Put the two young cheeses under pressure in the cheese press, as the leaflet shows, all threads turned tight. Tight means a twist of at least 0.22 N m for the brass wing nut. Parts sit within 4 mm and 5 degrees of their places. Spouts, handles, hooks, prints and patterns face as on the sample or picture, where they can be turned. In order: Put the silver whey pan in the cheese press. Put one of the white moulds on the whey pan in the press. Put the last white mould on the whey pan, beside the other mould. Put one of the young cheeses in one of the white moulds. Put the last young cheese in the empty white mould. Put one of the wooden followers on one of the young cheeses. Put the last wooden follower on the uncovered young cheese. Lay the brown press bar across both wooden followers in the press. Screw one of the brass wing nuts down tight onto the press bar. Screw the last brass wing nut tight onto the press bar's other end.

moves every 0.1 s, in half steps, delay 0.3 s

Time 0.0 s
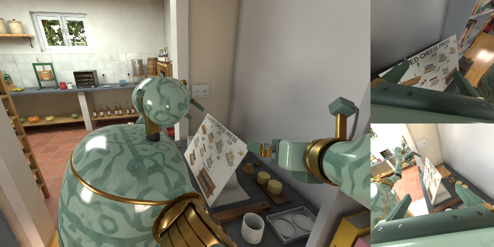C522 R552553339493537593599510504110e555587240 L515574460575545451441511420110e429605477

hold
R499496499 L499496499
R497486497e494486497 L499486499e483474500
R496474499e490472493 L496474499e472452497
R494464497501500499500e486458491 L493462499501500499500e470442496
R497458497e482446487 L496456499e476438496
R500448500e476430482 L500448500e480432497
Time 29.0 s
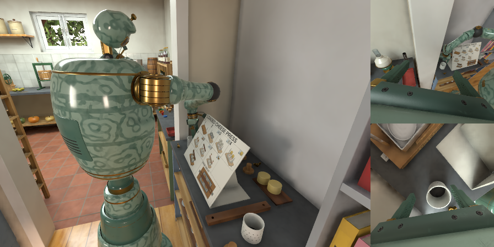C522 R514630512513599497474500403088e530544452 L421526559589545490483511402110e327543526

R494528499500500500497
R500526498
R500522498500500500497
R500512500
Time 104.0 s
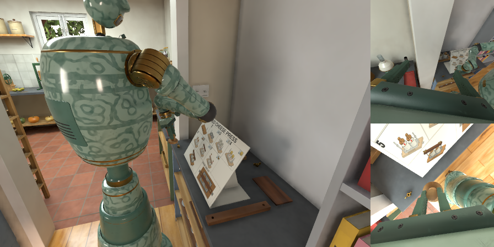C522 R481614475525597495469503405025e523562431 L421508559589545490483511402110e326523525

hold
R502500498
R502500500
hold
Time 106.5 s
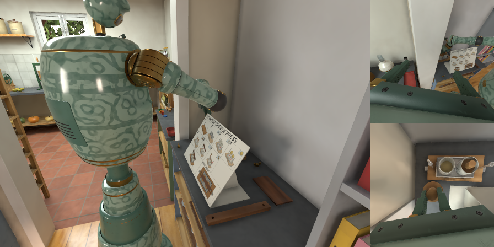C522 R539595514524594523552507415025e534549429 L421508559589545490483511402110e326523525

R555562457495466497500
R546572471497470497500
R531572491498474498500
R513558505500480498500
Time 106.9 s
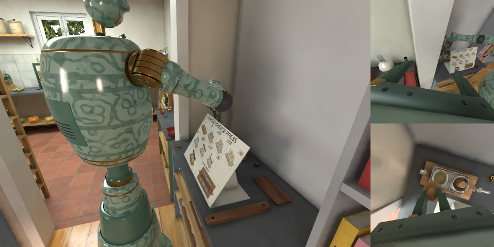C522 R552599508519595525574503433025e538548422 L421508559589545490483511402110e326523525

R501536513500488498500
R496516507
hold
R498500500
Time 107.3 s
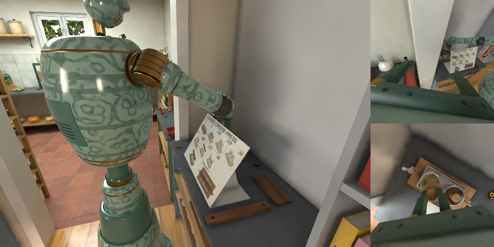C522 R560614505515595527586501448025e536552420 L421508559589545490483511402110e326523525

hold
hold
R500498500
hold
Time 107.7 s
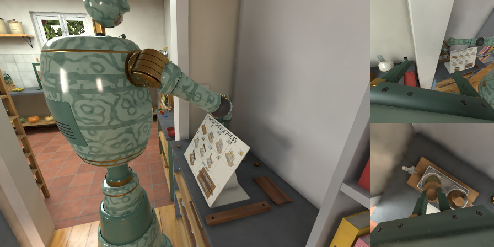C522 R559616506515595527587500450025e535553421 L421508559589545490483511402110e326523525

hold
R506500510502500500500
R512500517504498501500
R512502519
R509508514502500500500
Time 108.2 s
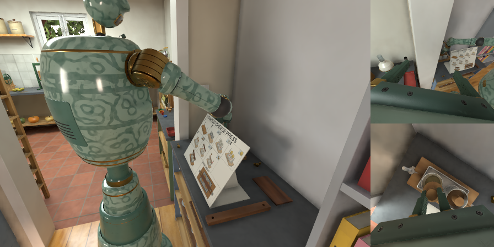C522 R560617507515595527587500450025e535553421 L421508559589545490483511402110e326523525

R506512508
R502516502502500498500
R500520500
R500522498
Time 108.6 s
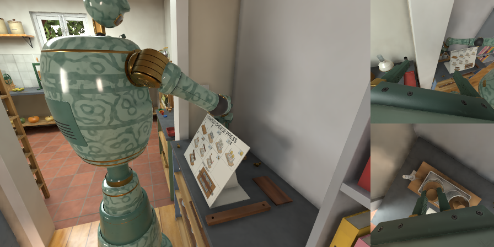C522 R562618510514595529587502450025e533553426 L421508559589545490483511402110e326523525

R500522498
R500520498
R500512498
R500506498
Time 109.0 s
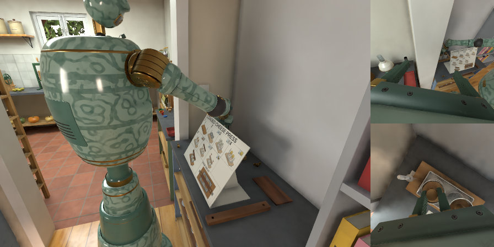C522 R562623510515594530587502451025e532554427 L421508559589545490483511402110e326523525

R500502498
hold
hold
R500500498500500500510
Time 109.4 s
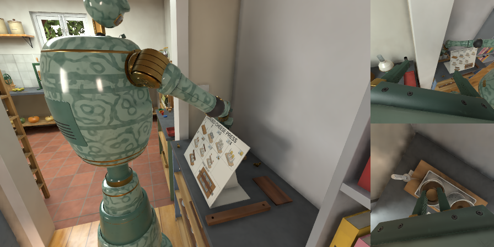C522 R562625510515594530587502451025e531555428 L421508559589545490483511402110e326523525

hold
R500500500
hold
R500490500
R500476500
R500462502500502500540
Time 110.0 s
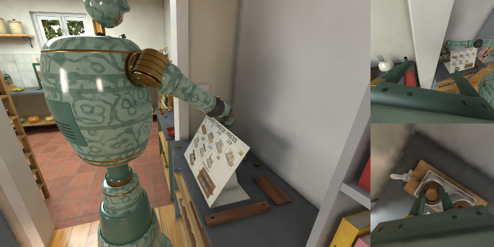C522 R563626510515594530587502451035e531555428 L421508559589545490483511402110e326523525

R497454505498504498540
R490450516496508489540
R483450531492514480500
R477450538489518475500
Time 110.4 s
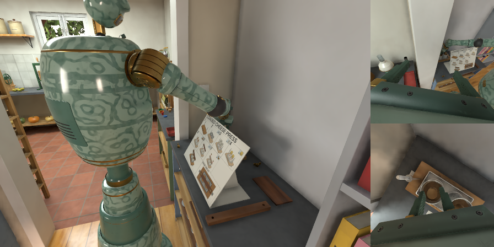C522 R563621510515594530587502450036e532554426 L421508559589545490483511402110e326523525

R474446533488520473500
R471440518485524476500
R470436497486528482500
R472434471486530491500
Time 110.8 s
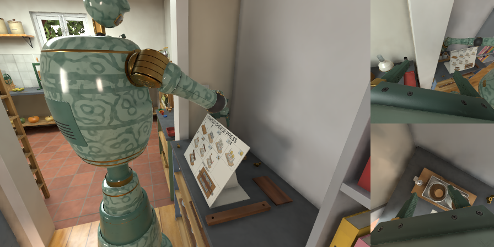C522 R559610516530593523581488442075e531550432 L421508559589545490483511402110e326523525

R474436445485530503500
R479446421487530511500
R487456405492530519500
R495468396495530523500
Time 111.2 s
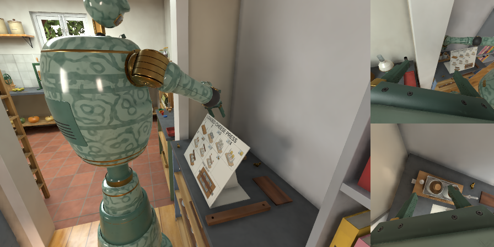C522 R553596516545589505565471429076e528547440 L421508559589545490483511402110e326523525

R504480394498528526500
R510492394502526527500
R514502394506524528500
R519512398508522527500
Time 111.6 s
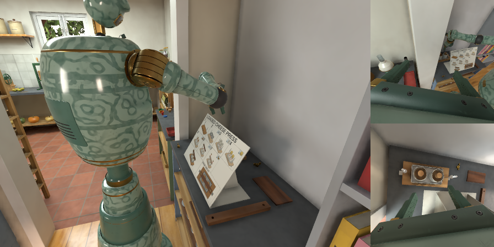C522 R549586496533594491551474418076e535546430 L421508559589545489483511402110e326523525

R525522399511520523500
R530528404514518522500
R533534409514516520500
R536540414514516518500
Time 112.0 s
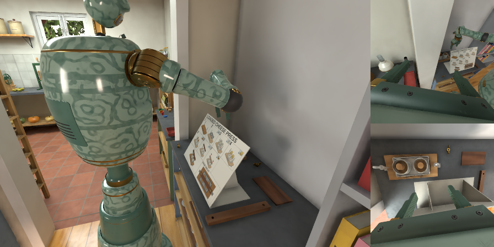C522 R553586474514599492540487409076e544544407 L421508559589545490483511402110e326523525

R538542416515514516500
R537546418516512512500e485482414
R539548421514512509500e482480424
R538548423514512509500
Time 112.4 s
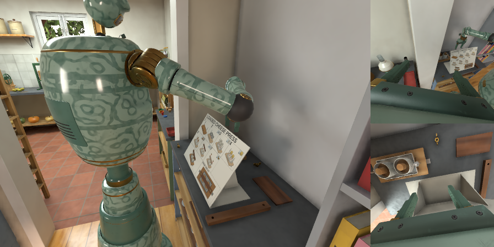C522 R561593454499600502528502404076e544543383 L421508559589545490483511402110e326523525

R536550422515510507500
R534552422513508505500
R532554423511508505500
R530554421510508502500
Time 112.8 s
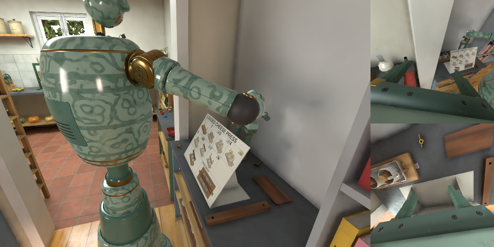C522 R569604436491599514519516403076e541538366 L421508559589545490483511402110e326523525

R527556420508506500500
R519556416
R511556414501500496500
R499556414497498493500e475518474
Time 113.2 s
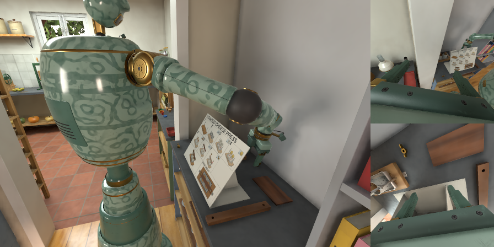C522 R577616419489596524512525404076e538534358 L421508559589545490483511402110e326523525

R489554411492494492500e477512474
R478550409486492489500e480494471
R465544410481490485500
R456538416479488483500
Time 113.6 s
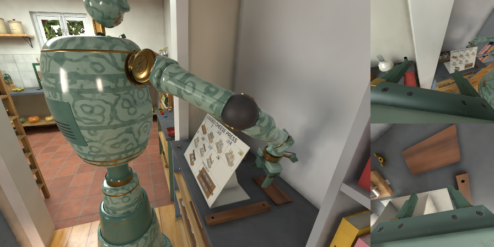C522 R580629400491596525512526404076e534537353 L421508559589545490483511402110e326523525

R451530427478488481500
R450518448481490485500
R459508472490494491500e493484486
R472504487495498497500e484498482
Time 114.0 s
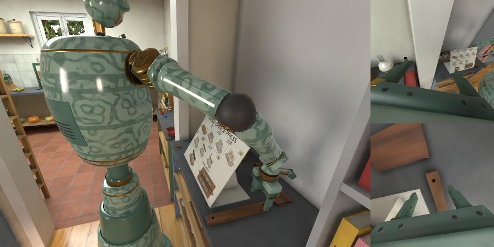C522 R573640380501599512521512403076e530534346 L421508559589545490483511402110e326523525

Re492502492
hold
hold
hold
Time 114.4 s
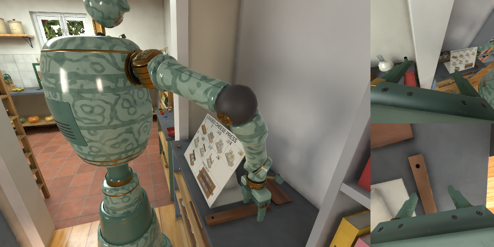C522 R565642373508600503526501403076e528529343 L421508559589545490483511402110e326523525

R500498498
hold
hold
hold
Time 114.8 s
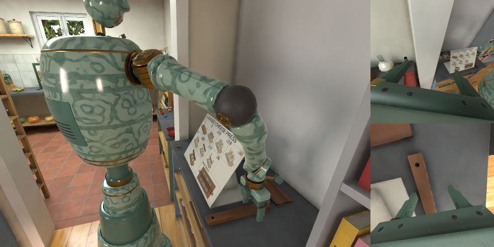C522 R564642373508600503526501403076e528529343 L421508559589545490483511402110e326523525

R499512504498500500500
R499526506498502500500
R499530504
R500526500
R500516500
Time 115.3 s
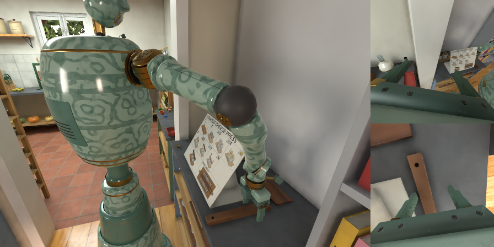C522 R564643373508600502526500403076e529530343 L421508559589545490483511402110e326523525

hold
hold
hold
R500498500500500498460
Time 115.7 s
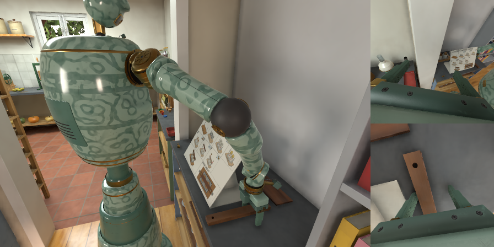C522 R564649373508600502525500403076e526537344 L421508559589545490483511402110e326523525

R500498500500500498460
R500500500500500500460
R500500498500500500463
hold
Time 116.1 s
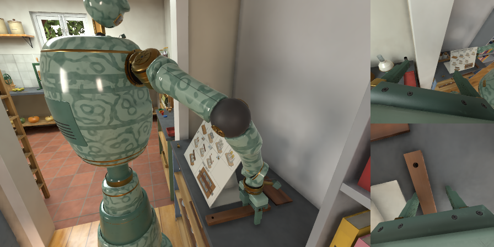C522 R564649374509600502525500403050e526537343 L421508559589545490483511402110e326523525

R498500500
hold
hold
hold
hold
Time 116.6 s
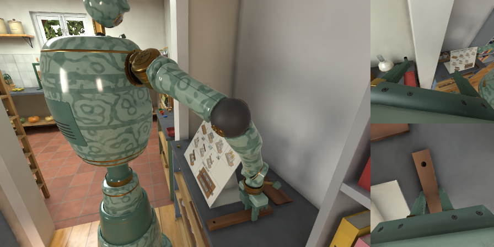C522 R564649373509600502525500403031e526536343 L421508559589545490483511402110e326523525

R500484500
R502470498
R516466500500506502500
R536466502500512502500
R563466504500518502500
R585466507499524504500
